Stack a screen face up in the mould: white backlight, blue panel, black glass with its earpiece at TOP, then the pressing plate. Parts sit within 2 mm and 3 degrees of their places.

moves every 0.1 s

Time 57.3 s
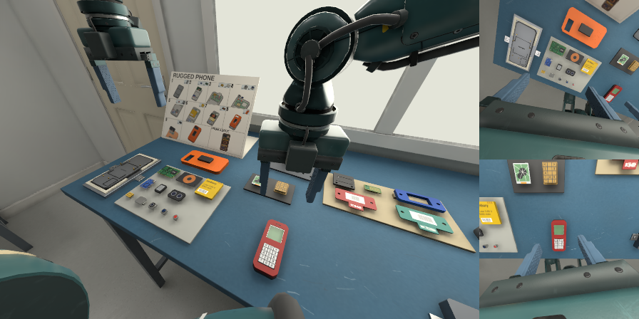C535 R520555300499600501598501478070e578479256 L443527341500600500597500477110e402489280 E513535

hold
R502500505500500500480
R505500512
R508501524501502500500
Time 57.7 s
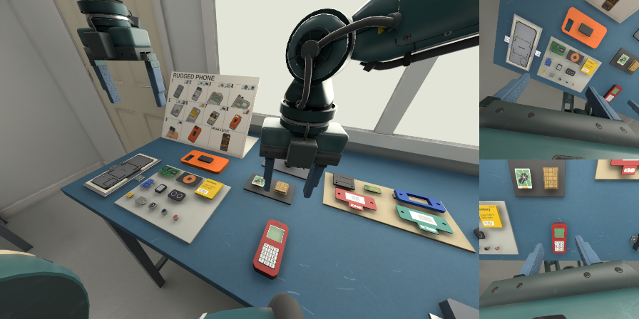C535 R521555302499600501598501478061e578479257 L443527341500600500597500477110e402489280 E513535

R512501534502504499500
R515502543503506498500
R517503550504508498500
R518504553505508498500
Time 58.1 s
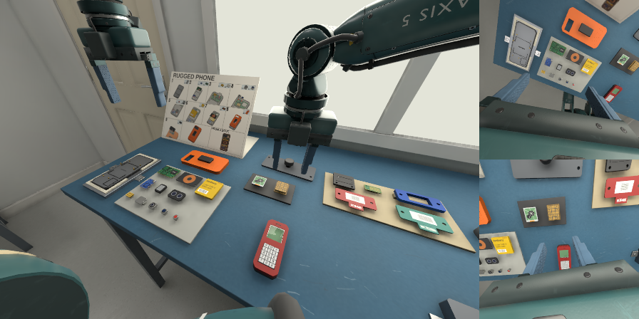C535 R528556323501600505595500468050e576484264 L443527341500600500597500477110e402489280 E513535

R519504553505508498500
R519506553505509498500e494522525
R518508553505509498500e496528528
R518512552505508497500e494531529
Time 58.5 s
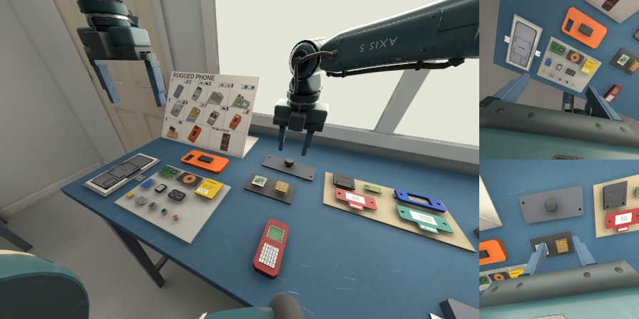C535 R536559346505599511590500456050e574493275 L443527341500600500597500477110e402489280 E513535

R517514550505508497500e489531527
R515519544504506498500e490534525
R513523536502504499500e490533522
R509524525e492525515
